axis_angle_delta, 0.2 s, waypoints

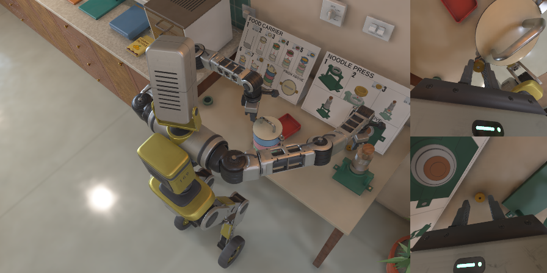R 565 -446 48, 1 -1 -100, -67 -75 0, 42. L 338 -88 222, 0 0 -100, -89 -46 0, 23. Base. Camera -308 -586 1341, 33 44 -83, 65 -75 -14

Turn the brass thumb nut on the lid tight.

right position: 0.0 0.0 0.0
left position: 0.0 0.0 0.0; gripper: 3.8
base: 0.0 0.0 0.0
